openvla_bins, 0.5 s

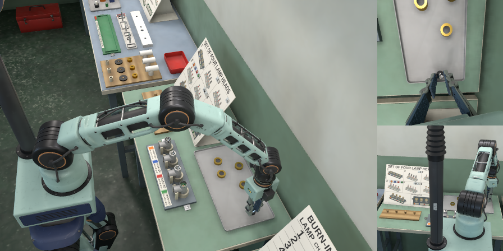R 233 299 1273, -4 68 73, 87 -34 36, 22. Base. Camera 1182, 4 -68 -73

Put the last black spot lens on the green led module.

69 96 123 131 83 80 23 128 128 128
